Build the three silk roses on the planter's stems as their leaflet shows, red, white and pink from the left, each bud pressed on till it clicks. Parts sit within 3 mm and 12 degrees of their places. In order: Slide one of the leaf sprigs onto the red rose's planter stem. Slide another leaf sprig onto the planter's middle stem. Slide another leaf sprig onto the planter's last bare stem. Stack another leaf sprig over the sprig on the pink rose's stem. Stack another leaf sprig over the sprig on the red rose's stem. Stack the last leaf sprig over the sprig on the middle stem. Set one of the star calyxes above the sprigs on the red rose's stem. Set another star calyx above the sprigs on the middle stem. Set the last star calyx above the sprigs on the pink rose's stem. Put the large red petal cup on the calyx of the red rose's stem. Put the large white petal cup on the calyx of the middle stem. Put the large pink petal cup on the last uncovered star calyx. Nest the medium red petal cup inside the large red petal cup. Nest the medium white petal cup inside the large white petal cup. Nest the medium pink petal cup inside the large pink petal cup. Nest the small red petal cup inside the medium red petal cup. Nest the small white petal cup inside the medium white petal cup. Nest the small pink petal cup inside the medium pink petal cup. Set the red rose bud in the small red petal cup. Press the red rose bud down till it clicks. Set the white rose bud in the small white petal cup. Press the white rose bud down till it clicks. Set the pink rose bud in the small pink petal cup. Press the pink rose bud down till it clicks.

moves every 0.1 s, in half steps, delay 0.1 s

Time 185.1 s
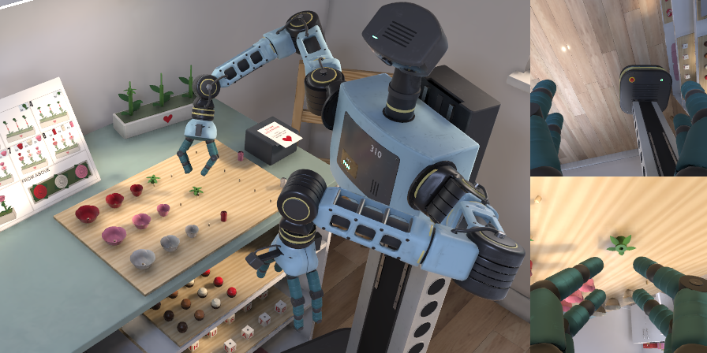C537 R480779625495587450600500491027t519478631i519521631m481522632r481479632e547699680 L531721464500600500452500588111t519566631i519434631m481434631r481566631e604678446

R504508499
R502502500500500500500
hold
hold
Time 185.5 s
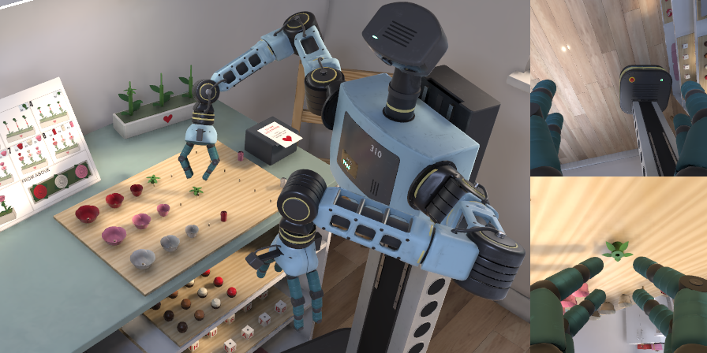C537 R481780625496587450600500492027t519478631i519521631m481522632r481479632e546699680 L531721464500600500452500588111t519566631i519434631m481434631r481566631e604678445

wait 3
R500500502
hold
hold
R502498500
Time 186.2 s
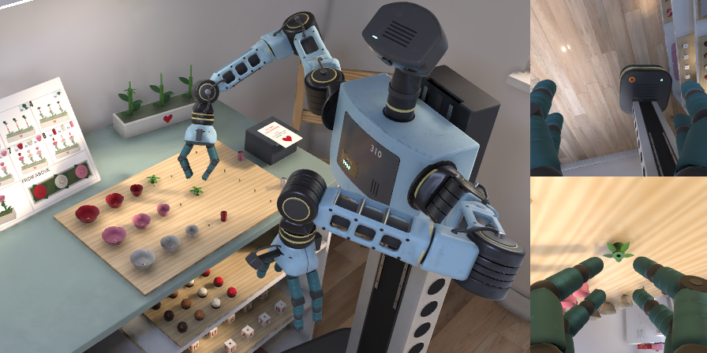C537 R480780625496587450600500492027t519478631i519521631m481522632r481479632e546699680 L531721464500600500452500588111t519566631i519434631m481434631r481566631e604678446

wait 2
R503504493
R502512488
R501522480
R500530474500498500500
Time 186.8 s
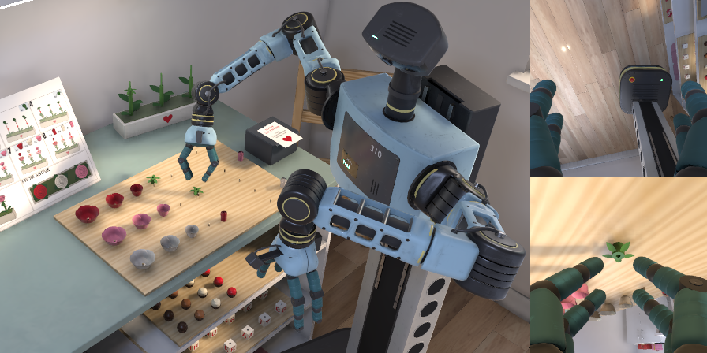C537 R480782623496587450600500492027t519478631i519521631m481522632r481479632e544699680 L531721464500600500452500588111t519566631i519434631m481434631r481566631e604678446

R500534476
R502532484
R503524491
R504516497
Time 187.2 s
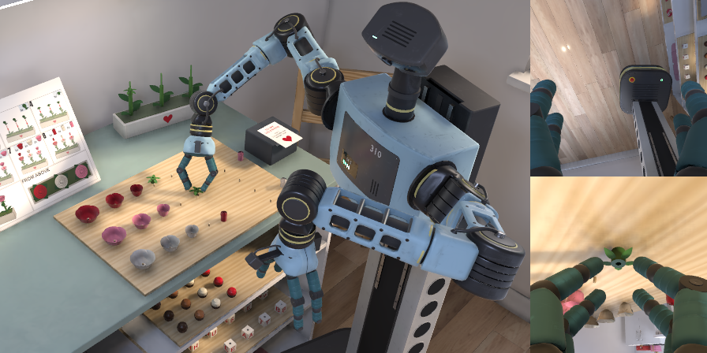C537 R480787620497586450600500493027t519478631i519521631m481522632r481479632e540700679 L531721464500600500452500588111t519566631i519434631m481434631r481566631e604678446

R502510500
R502504500
hold
hold
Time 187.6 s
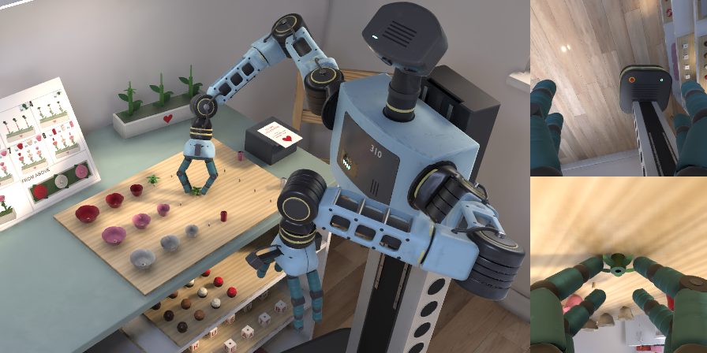C537 R480789620497586450600500493027t519478631i519521631m481522632r481479632e539701679 L531721464500600500452500588111t519566631i519434631m481434631r481566631e604678446

Rt500505500i500494500m500493500r500506500
hold
Rt500505500i500494500m500493500r500506500
Rt500501500i500499500m500493500r500507500
Rm500493499r500506499
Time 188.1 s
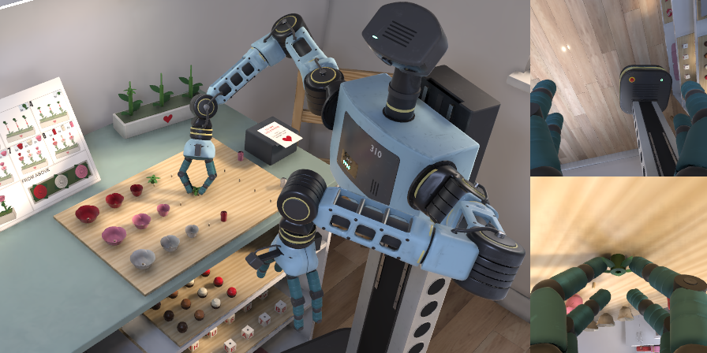C537 R480789620497587450600500493019t519482632i519517632m481514632r481486632e539701679 L531721464500600500452500588111t519566631i519434631m481434631r481566631e604678445

Rt500500499m500493499r500506499
Rm500494499r500506499
Rm500495500r500505500
Rm500496500r500504500
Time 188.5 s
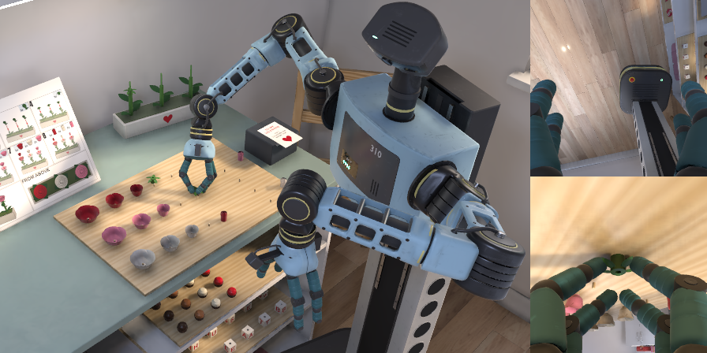C537 R480789620497587450600500493020t519482631i519518632m481508631r481492631e539701679 L531721464500600500452500588111t519566631i519434631m481434631r481566631e604678446

Ri500496499m500499500r500500499
Rm500500499r500500499
Rt500501500m500499499r500501499
hold
Rt500502500
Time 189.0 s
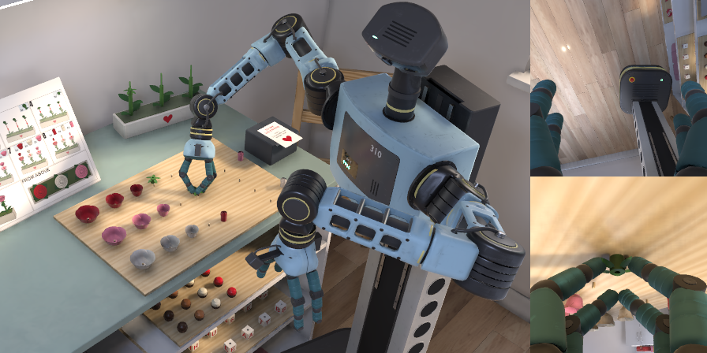C537 R480789620497587450600500493019t519481631i519516632m481507631r481492631e539701679 L531721464500600500452500588111t519566631i519434631m481434631r481566631e604678445

hold
hold
R502490500
R502480500
R501464504500504500500
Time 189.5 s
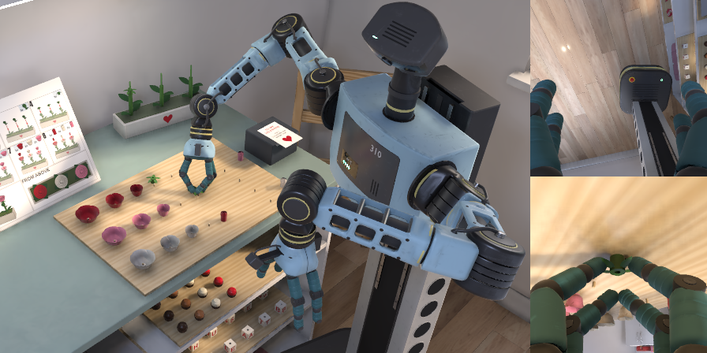C537 R480788620497586450600500493018t519482631i519516632m481507631r481492631e539701679 L531721464500600500452500588111t519566631i519434631m481434631r481566631e604678445

R498448510500508500500
R490434528498518500500e546492509
R483426547498528498500
R476424566496536499500
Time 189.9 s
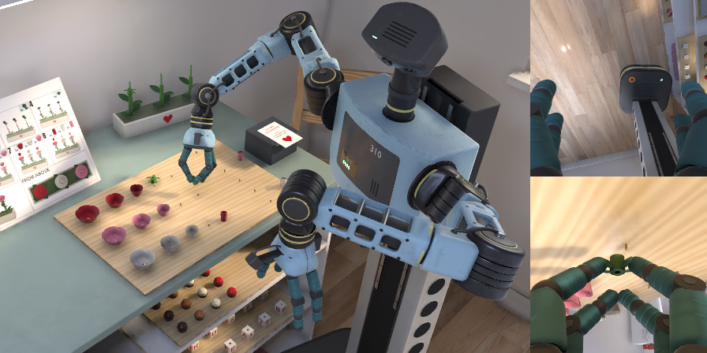C537 R479780623493586450599500487018t519482631i519516632m481507631r481492631e544699680 L531721464500600500452500588111t519566631i519434631m481434631r481566631e604678446

R470426581496544501500
R465432592496548501500
R464436596498550500500e545492501
R462440599496550501500e536496501
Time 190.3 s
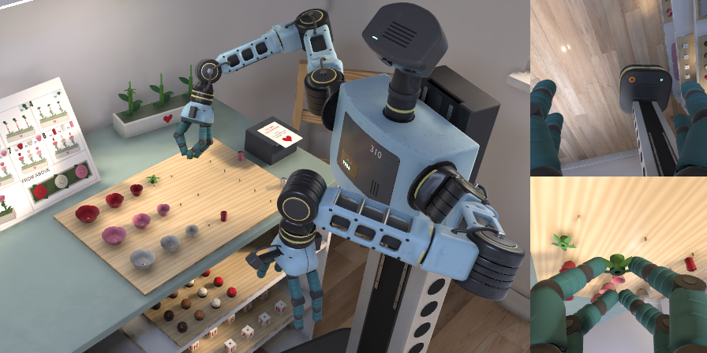C537 R473767638480585452591499459018t519482631i519516632m481507631r481492631e555696680 L531721464500600500452500588111t519566631i519434631m481434631r481566631e604679446

R460444601496548501500e528494500
R461446603496550503500e520494499
R461448605498550502500e512490498
R461450607498550502500e508492499
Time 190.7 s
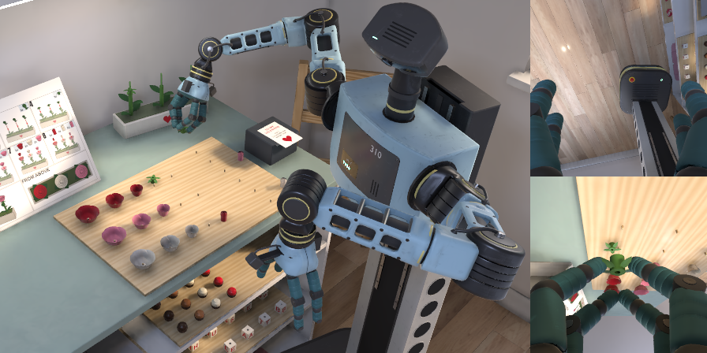C537 R466758656466584458576498435018t519482631i519516632m481507631r481492631e559695680 L531721464500600500452500588111t519566631i519434631m481434631r481566631e604679446

R463452607498550502500e504494499
R461454607498550502500
R461458607498550502500
R462462609498550502500
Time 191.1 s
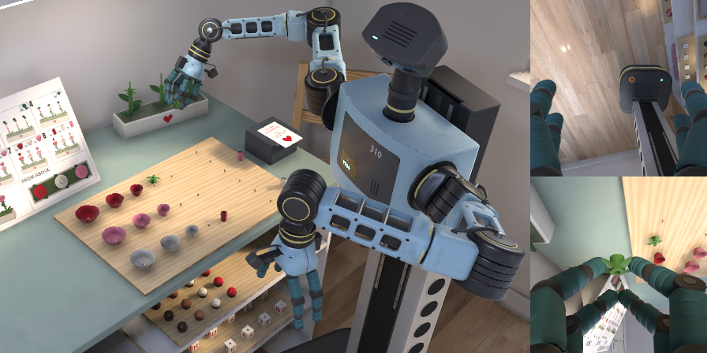C537 R459750674455584468555497416018t519482631i519516632m481507631r481492631e559694680 L531721464500600500452500588111t519566631i519434631m481434631r481566631e604678446

R462464609501550504500
R462468611501550504500
R460470611501550504500e467496497
R460478611501550504500e457504498
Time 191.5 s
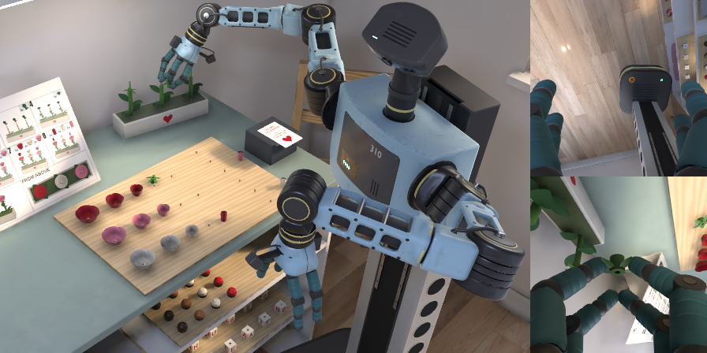C537 R453745691448583480532497405018t519482631i519516632m481507631r481492631e556693680 L531721464500600500452500588111t519566631i519434631m481434631r481566631e604678446

R462484609501548504500
R468496596501542504500
R475506577500536502500
R485512549502524502500
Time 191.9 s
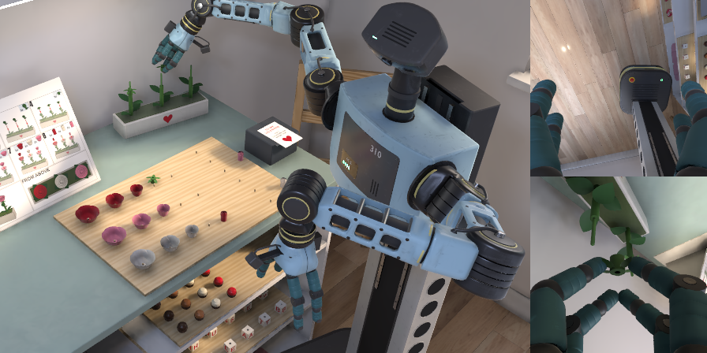C537 R446743710443582494505496400018t519482631i519516632m481507631r481492631e547694679 L531721464500600500452500588111t519566631i519434631m481434631r481566631e604679446

R492514526
R498510510
hold
hold
